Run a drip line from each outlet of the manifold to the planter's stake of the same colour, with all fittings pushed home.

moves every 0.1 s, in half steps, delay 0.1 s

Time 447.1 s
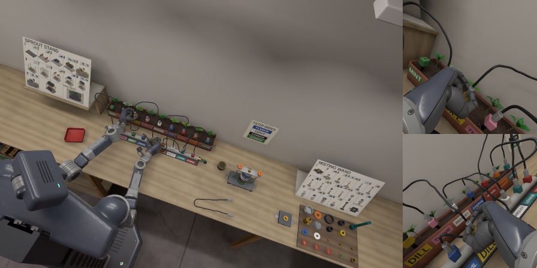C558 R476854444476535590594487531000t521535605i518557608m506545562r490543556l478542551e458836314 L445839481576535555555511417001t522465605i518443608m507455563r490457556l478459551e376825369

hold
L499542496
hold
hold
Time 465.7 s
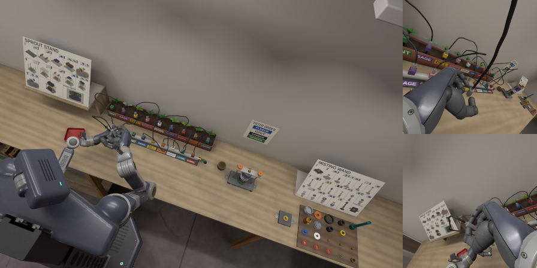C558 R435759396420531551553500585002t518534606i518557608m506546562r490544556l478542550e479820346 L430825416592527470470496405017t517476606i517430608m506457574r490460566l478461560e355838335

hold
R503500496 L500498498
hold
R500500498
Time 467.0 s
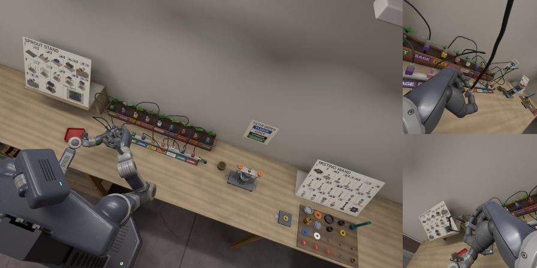C558 R436759396420531551553500585002t518534606i518557608m506546562r490544556l478542550e479820345 L433825416591528470470497405009t518471606i518436608m506457574r490460566l478461560e355838335

Lt500497500i501506500
Lt500496500i501506500
Li500503499
Lt501495497i501506496m500499499r500500499l500500499
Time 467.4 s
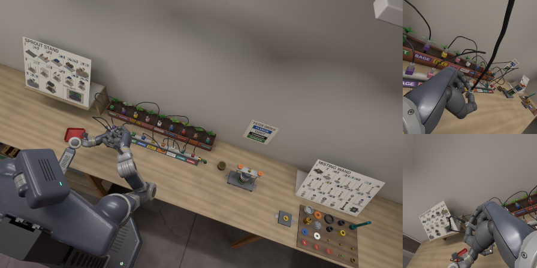C558 R436759396420531551553500585002t518534606i518557608m506546562r490544556l478542550e479820345 L433826415591528470470497405003t517468607i519443609m506457574r490460566l478461560e355838335

Lt501488493i502512491m500500497r500500497l501500497
Lt502484490i504516488m500500497
Li501516489m500500497r500500497l501499497
Lt503484492i500518489m500500497r500500497
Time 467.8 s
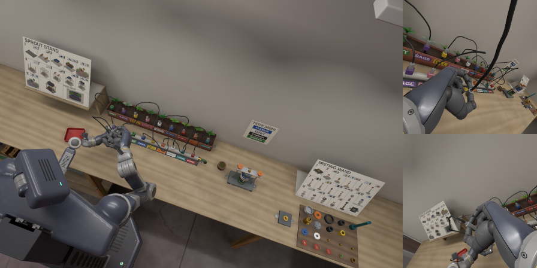C558 R436759396420531551553500585002t518534606i518557608m506546562r490544556l478542550e479820345 L433826415591528470470497405001t517466605i523443608m506457572r490460564l479461557e355838335

R500504500500498500500 L498490498t503486493i503516490m500500497l500500498
R502514502502496500500 L498474498t502491496i503513493m500500497r500500497l500500498
R503532505506494503500 L496452497500502502500t501494497i502510495m500500497l500500498
R505552507508490503500 L494428497496504501500m500500497r500499497l500499498
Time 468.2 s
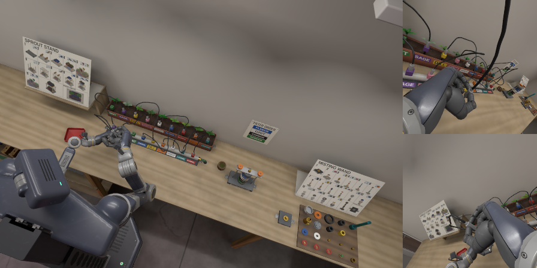C558 R436760397419530550552499585002t518534606i518557608m506546562r490544556l478542550e479822343 L432823415591528470470497405001t518466606i518443609m506457568r490460560l479460555e355838336

R506566511510488504500 L492410497492508501500m500500497r500499497l500499498
R507576516511490506500 L490404496487512502500t500492496i502511494l500499498e491486586
R507580516511494506500t500511495 L486402498485514503500t501490495i503512492m500499498r500499499
R507584516511496506500t500514493i503485489 L485402495485512505500t501489494i503514491r500499499
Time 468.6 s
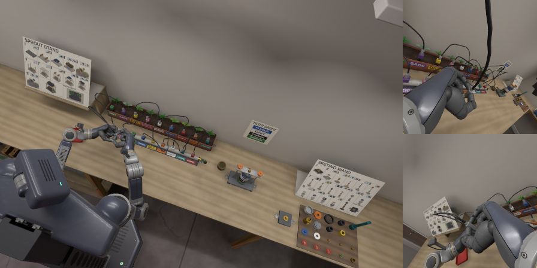C558 R437774400414524545545495589002t518534606i518557608m506546562r490544556l478542550e469835319 L431805415589527463465490407001t518466606i518443609m506456564r490459557l478459552e355836349

R507586516509498508500t501517491i504483487 L483404491489508506500t502487493i504515490m500499499
R508584514509500508500t502519489i504481485 L484406487492502509500t502485492i504517489r499499499
R506584513508504510500t503521488i504479483 L482412485496496510500t502483490i504518487
R503586515506510511500t504523486i506477481 L483420483502488513500
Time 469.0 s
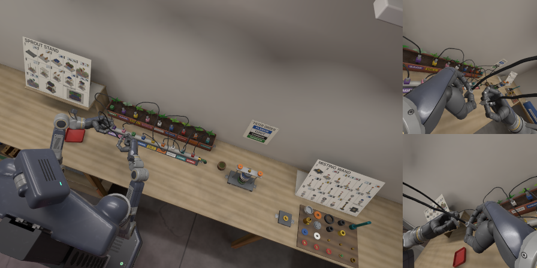C558 R439793403412516545544491589002t517535606i519557608m506546562r490544556l478542550e456838298 L427784413585528456461480410002t518466606i518443609m506455563r490458556l478459551e353828369

R501584516504514513500t504524485i506476480 L485428483509480516500r500499500
R499582516503518515500 L487436479517474517500t502484491
R500578514502522514500 L489444480521472518500
R500574512497524516500 L491448482523472518500
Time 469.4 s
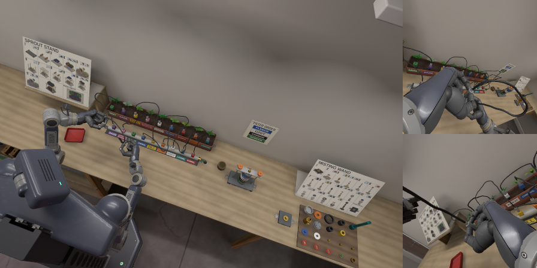C558 R439811408416505554553493584001t517535605i518557608m506546562r490544556l478542550e449836286 L424769410587541471476483404001t518466606i519444609m506455563r490457556l478459551e353818384

R500560510496522513500 L495456485520476514500e495438550
R501540506496516510500t503520489i505479483r500500499 L496470489515484509500e488452534
R500522502t502516492i504482486m500500499r500501498l500501499 L497484495509490506500e491470519
R498508500500504502500t502512496i503485490 L499492496
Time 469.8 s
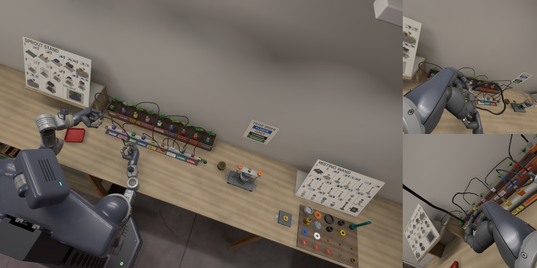C558 R440824411425498566566501575001t517535605i518557608m506546562r490544556l478542550e447834281 L422760408585553494495496400001t518466606i519444609m506455563r490457556l478459551e352805395

R500500498t502510496i503487491r500500499
Rr500499500l501500501
hold
hold
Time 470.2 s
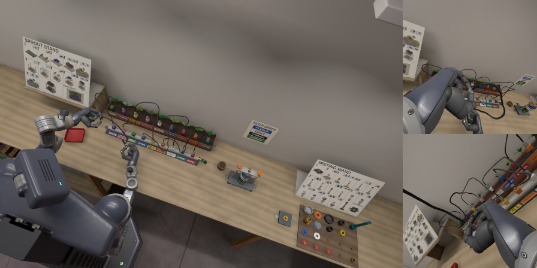C558 R440825411426498567567502574002t517534606i518557608m506546561r490544554l478543550e447834281 L422759408584554496497497400001t518466606i519444609m506455563r490457556l478459551e351803396

Rm500500501r500500501
L502500498
hold
L501500496
hold
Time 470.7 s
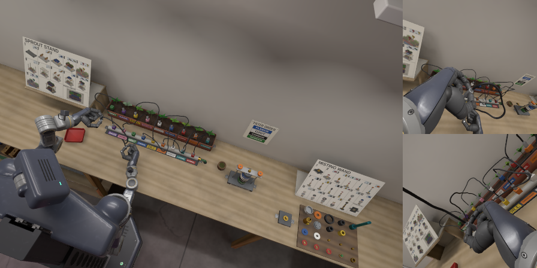C558 R440825411426498567567501574002t517534606i518557608m506546562r490543556l478542551e447834281 L422759408584554496497497400001t518466606i519444609m506455563r490457556l478459551e351804396

hold
hold
Rt501506497i502492495
Rt500501500i500499500
Rt500499500i500501500
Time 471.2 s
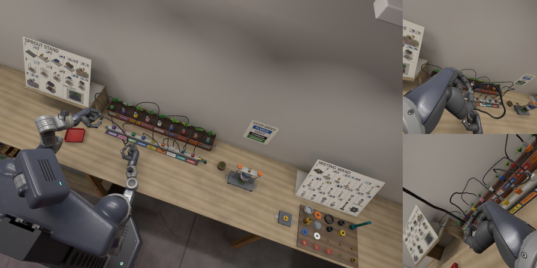C558 R440825411426498567567501574003t517534606i519557608m506546562r490543556l478542551e447834281 L422759408584554496497497400001t518466606i519444609m506455563r490457556l478459551e351804396

Rt500497500i499502500
Rt500496501i500503499
Rt500493500i499508499m500499502r500499502l500499501
Rt500496500i499507500m500499506r500498504l500499503
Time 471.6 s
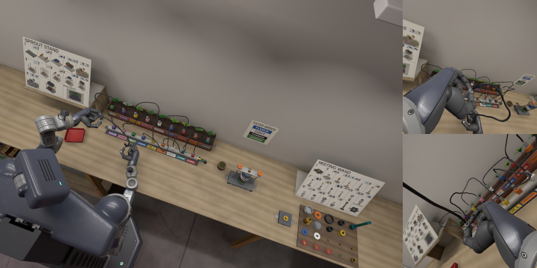C558 R440825411426498567567501574010t517529607i518562608m506545563r490543556l478542551e447834281 L422759408584554496497497400001t518466606i519444609m506455563r490457556l478459551e351804396

Rt500499499r500497505l500498503
Ri500501500m500500506r500499506l501498506
Rm500500505l500499503
R503502496m500499505r500500504l500500503
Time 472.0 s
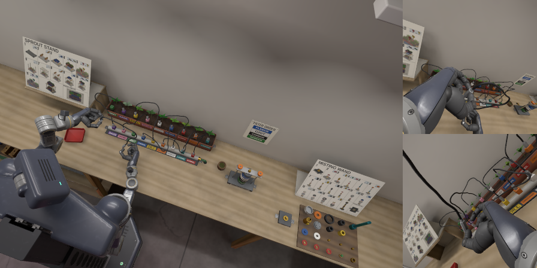C558 R440825411426498567567501574013t517528606i517566608m506544570r490541562l478540556e447834281 L422759408584554496497497400001t518466606i519444609m506455563r490457556l478459551e351804396

R505504493l500500502
R513510486
R520516479m500500501r500500501
R525520474l501500501
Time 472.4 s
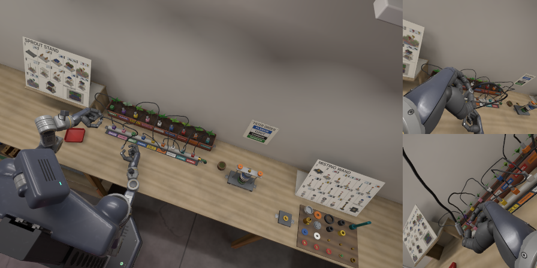C558 R443828408426498568568502574012t517528606i517566608m506543574r490540565l478540558e445833279 L422759408584554496497497400001t518466606i519444609m506455563r490457556l478459551e351804396

R525522474
R522518479e480496497
R510508490l500499501
hold
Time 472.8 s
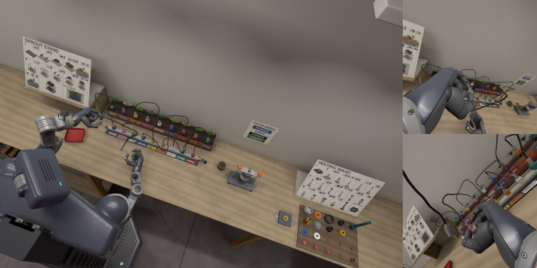C558 R447831405426498568568501574012t517528606i517566608m506544574r490540566l479540559e441832277 L422759408584554496497497400001t518466606i519444609m506455563r490457556l478459551e351804396

hold
hold
hold
hold
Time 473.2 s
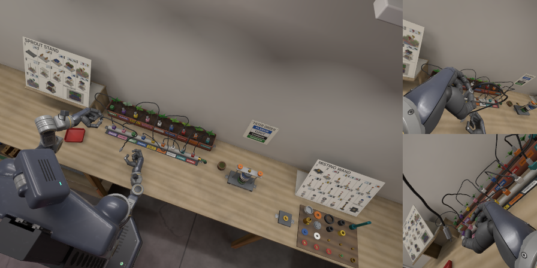C558 R447831405426498567567501574012t517528606i517566608m506544574r490540566l479539560e441832278 L422759408584554496497497400001t518466606i519444609m506455563r490457556l478459551e351804396

hold
hold
hold
hold
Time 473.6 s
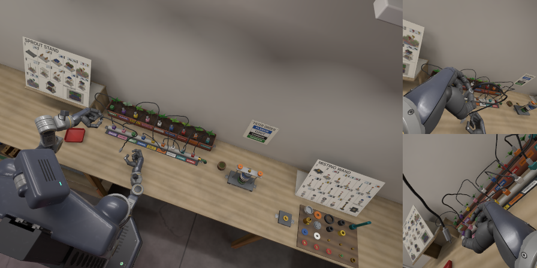C558 R447831405426498567567501574012t517528606i517566608m506544574r490540566l479539560e441832278 L422759408584554496497497400001t518466606i519444609m506455563r490457556l478459551e351804396

hold
hold
hold
hold
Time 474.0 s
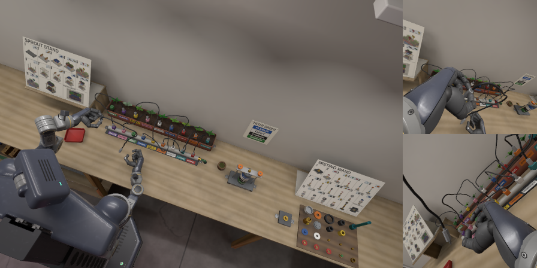C558 R447831405426498567567501574012t517528606i517566608m506544574r490540566l479539560e441832278 L422759408584554496497497400001t518466606i519444609m506455563r490457556l478459551e351804396

hold
hold
hold
hold
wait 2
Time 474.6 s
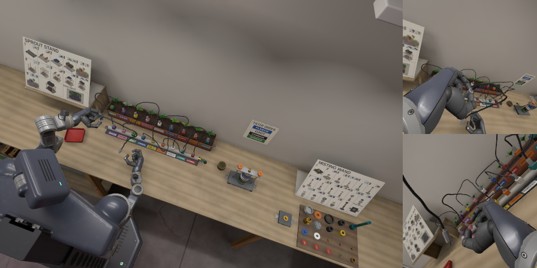C558 R447831405426498567567501574012t517528606i517566608m506544574r490540566l479539560e441832278 L422759408584554496497497400001t518466606i519444609m506455563r490457556l478459551e351804396

hold
hold
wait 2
R498498498498496500500t499496500i499504500
R496496497494492499500
